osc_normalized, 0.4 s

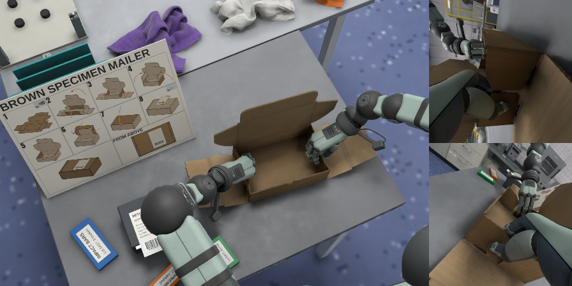R 490 -97 31, -21 17 -96, 1 98 17, 0, tips 14 34 103, 18 43 105, 5 45 106, -10 42 102. L 526 97 28, 50 -16 -85, 0 98 -19, 0, tips 7 -34 103, 17 -45 106, 3 -44 104, -11 -43 102. Base. Camera 79 274 1287, 39 -9 -92, -27 -96 -2

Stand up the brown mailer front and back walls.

[0.005, 0.005, -0.009, 0.000, 0.000, 0.000, 1.00, 0.000, 0.000, 0.000, 0.000, 0.000, 0.000, 0.001, -0.008, -0.005, 0.000, 0.000, 0.000, 0.000, 0.000, 0.000, 0.000, 0.000, 0.000, 1.00, 0.000, 0.000, 0.000, 0.000, 0.000, 0.000, 0.000, 0.000, 0.000, 0.000, 0.000, 0.000, 0.000, 0.000, 0.000]
